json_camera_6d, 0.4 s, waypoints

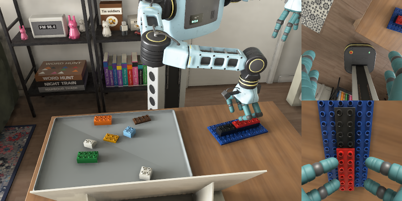R 317 58 954, 1 82 57, -34 -53 77, 34, tips 19 -25 109, 19 25 110, -19 25 110, -19 -25 110. L 506 -248 974, 1 81 58, -82 34 -46, 112, tips 19 66 131, 19 -66 131, -19 -66 131, -19 66 131. Base. Camera 655, -1 -81 -58
{"right": {"position": [0.317, 0.058, 0.954], "rotation": [-0.939, 0.200, -0.279, -0.343, -0.534, 0.773], "gripper": 0.034, "thumb": [0.019, -0.025, 0.109], "index": [0.019, 0.025, 0.110], "middle": [-0.019, 0.025, 0.110], "ring": [-0.019, -0.025, 0.110]}, "left": {"position": [0.506, -0.248, 0.974], "rotation": [0.570, 0.473, -0.672, -0.821, 0.338, -0.460], "gripper": 0.112, "thumb": [0.019, 0.066, 0.131], "index": [0.019, -0.066, 0.131], "middle": [-0.019, -0.066, 0.131], "ring": [-0.019, 0.066, 0.131]}, "base": [0.000, 0.000, 0.000]}

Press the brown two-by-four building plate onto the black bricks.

{"right": {"position": [0.135, 0.039, 0.963], "rotation": [-0.936, 0.207, -0.284, -0.351, -0.541, 0.764], "gripper": 0.034, "thumb": [0.019, -0.025, 0.110], "index": [0.019, 0.025, 0.110], "middle": [-0.019, 0.026, 0.110], "ring": [-0.019, -0.026, 0.110]}, "left": {"position": [0.505, -0.248, 0.974], "rotation": [0.570, 0.472, -0.672, -0.821, 0.340, -0.458], "gripper": 0.112, "thumb": [0.019, 0.066, 0.131], "index": [0.019, -0.066, 0.131], "middle": [-0.019, -0.066, 0.131], "ring": [-0.019, 0.066, 0.131]}, "base": [0.000, 0.000, 0.000]}
